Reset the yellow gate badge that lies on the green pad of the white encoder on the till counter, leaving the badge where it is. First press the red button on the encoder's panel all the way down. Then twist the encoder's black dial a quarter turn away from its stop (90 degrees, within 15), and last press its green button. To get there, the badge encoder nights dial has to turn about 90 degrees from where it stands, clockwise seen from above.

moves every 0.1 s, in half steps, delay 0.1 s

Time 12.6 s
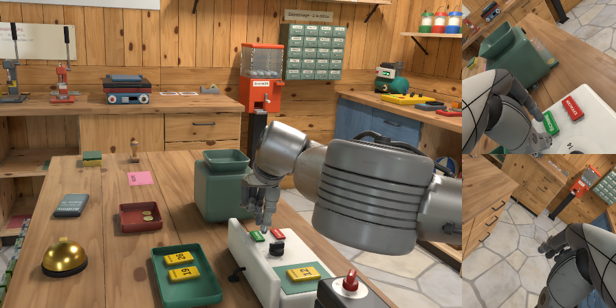C516 R644527479500600500469500595104t509490633i525612635m507613635r489613631e739498467 L520601459500600500529500404009t516468634i517431635m507453580r489456571e539538347

L503504498
hold
hold
L502506499
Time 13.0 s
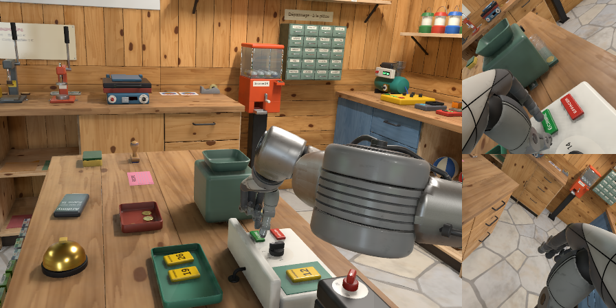C516 R644527479500600500469500595104t509490633i525612635m507613635r489613631e739497467 L520603459500600500529500404009t516468634i517431635m507453580r489456571e539538347

L502514499
L503518498
L503516498
L503512498
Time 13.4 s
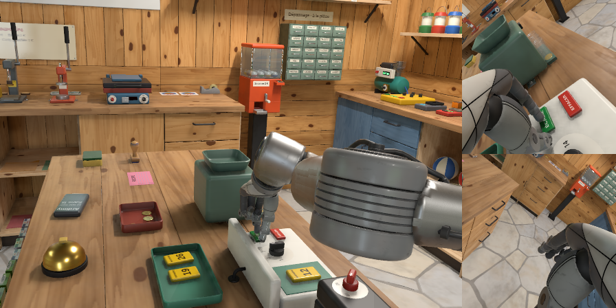C516 R644527479500600500469500595104t509490633i525612635m507613635r489613631e739497467 L520606459500600500529500404009t516468634i517431635m507453580r489456571e538539347

L502508499
L502506499
hold
hold
L503496498t500502500i500497501
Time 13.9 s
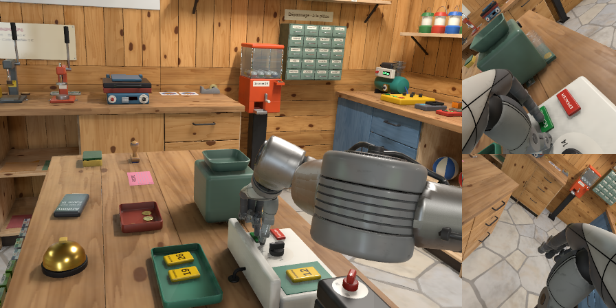C516 R644527479500600500469500595104t509490633i525612635m507613635r489613631e739497467 L520607459500600501529501404009t516468634i517432635m507453580r489456571e538540347

L503482498t499505500i499493501
L503458498t499508500i499488500
L505434497t498510500i499485500
L506416491t498511500
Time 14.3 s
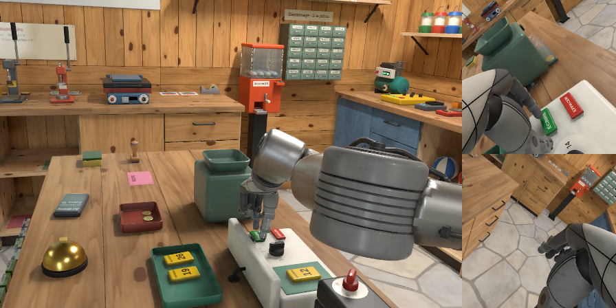C516 R644527479500600500469501595104t509490633i525612635m507613635r489613631e739498467 L520602459500600500529500404020t514474634i516423636m507453580r489456571e538539347

L508408484t498509500i500494500
L510406476
L511408470
L511418467
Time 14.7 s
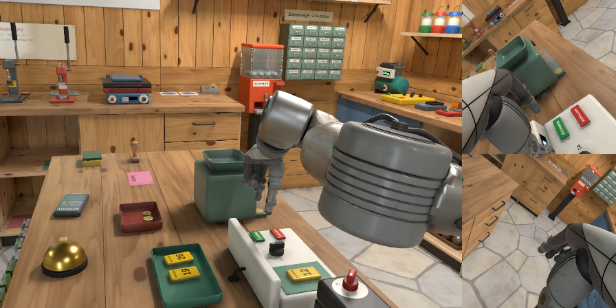C516 R644527479500600500469500595104t509490633i525612635m507613635r489613631e739497467 L521584455500600500529501404034t513484635i516414636m507453580r489456571e540533343

L512432469
L511452477
L507468485
L505484494
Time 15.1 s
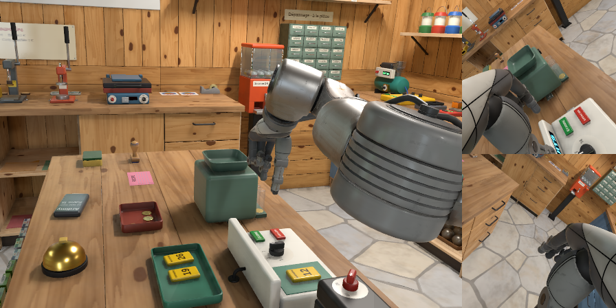C516 R644527479500600500469500595104t509490633i525612635m507613635r489613631e739497467 L523572450500600500529501404035t513485635i516414636m507453580r489456571e542527337

hold
hold
hold
hold
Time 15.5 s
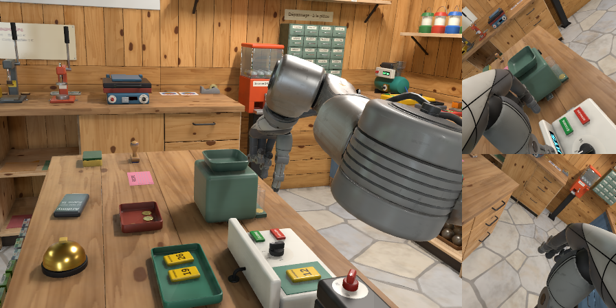C516 R644527479500600500469501595104t509490633i525612635m507613635r489613631e739498467 L523571449500600500529500404035t513485635i516414636m507453580r489456571e542527337

hold
hold
hold
hold
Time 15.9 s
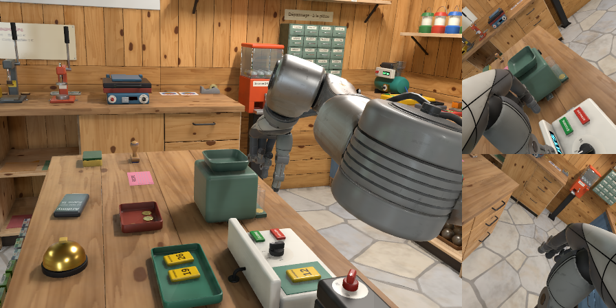C516 R644527479500600500469500595104t509490633i525612635m507613635r489613631e739498467 L523570449500600500529500404035t513485635i516414636m507453580r489456571e542527337

done
